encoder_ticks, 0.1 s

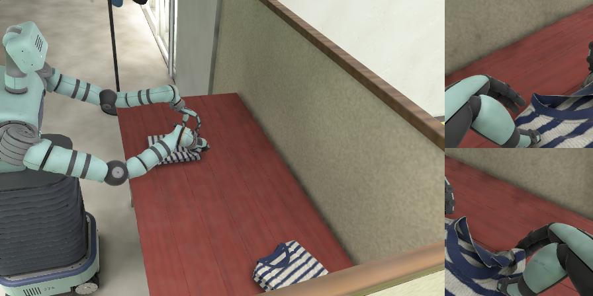R joints 72 24 -29 57 64 -69 57, 728 -68 845, 0 43 -90, 100 0 0, 38, tips 13 14 105, 17 65 105, 3 64 106. L joints 70 14 -8 55 52 -77 49, 733 74 848, 0 -42 -91, -100 0 0, 37, tips 13 -14 105, 18 -64 106, 3 -64 105. Torso joints 166. Base. Camera 401 -1164 1818, 29 71 -64, 95 -28 11
2871,2319,1718,2701,2776,1266,2701,38,13,14,105,17,65,105,3,64,106,2847,2209,1958,2677,2643,1171,2601,37,13,-14,105,18,-64,106,3,-64,105,166,0,0,2048

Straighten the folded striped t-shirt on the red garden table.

2865,2320,1715,2709,2757,1287,2697,37,12,14,105,17,64,105,3,65,105,2840,2209,1954,2682,2630,1198,2589,38,13,-15,105,18,-65,106,3,-64,105,166,0,0,2048
